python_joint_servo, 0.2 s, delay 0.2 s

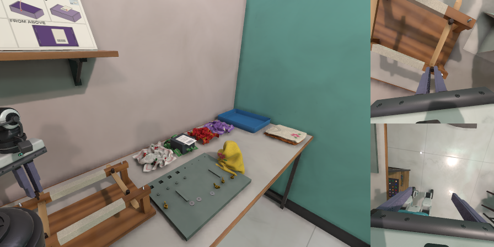R joints 135 32 -106 93 -52 97 -122, 416 -145 416, 0 0 -100, 0 -100 0, 128. L joints 79 133 -90 85 -82 83 -108, 38 720 178, -1 0 -100, -86 -51 0, 12. Torso joints 391. Base. Head 49 24. Camera 131 69 614, 60 69 -41, 75 -66 0
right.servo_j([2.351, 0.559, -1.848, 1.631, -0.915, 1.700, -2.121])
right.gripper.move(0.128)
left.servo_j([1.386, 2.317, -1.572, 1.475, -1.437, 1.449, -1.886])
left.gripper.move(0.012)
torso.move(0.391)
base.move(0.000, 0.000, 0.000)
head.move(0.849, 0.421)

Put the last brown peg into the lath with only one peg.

left.servo_j([1.394, 2.316, -1.601, 1.491, -1.442, 1.424, -1.872])
left.gripper.move(0.000)
